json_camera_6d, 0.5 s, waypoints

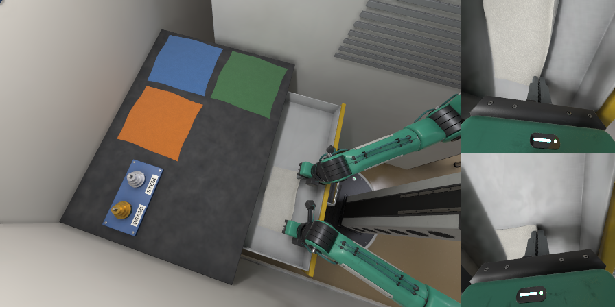R 282 94 886, -22 23 95, 92 36 12, 3. L 216 284 829, -20 22 95, 93 36 12, 3. Base. Camera 1606, 0 -30 -96
{"right": {"position": [0.282, 0.094, 0.886], "rotation": [0.313, -0.905, 0.289, 0.925, 0.360, 0.124], "gripper": 0.003}, "left": {"position": [0.216, 0.284, 0.829], "rotation": [0.317, -0.908, 0.275, 0.926, 0.359, 0.117], "gripper": 0.003}, "base": [0.000, 0.000, 0.000]}

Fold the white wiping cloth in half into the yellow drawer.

{"right": {"position": [0.281, 0.094, 0.887], "rotation": [0.313, -0.905, 0.289, 0.925, 0.360, 0.124], "gripper": 0.026}, "left": {"position": [0.216, 0.284, 0.829], "rotation": [0.317, -0.908, 0.275, 0.926, 0.358, 0.116], "gripper": 0.026}, "base": [0.000, 0.000, 0.000]}
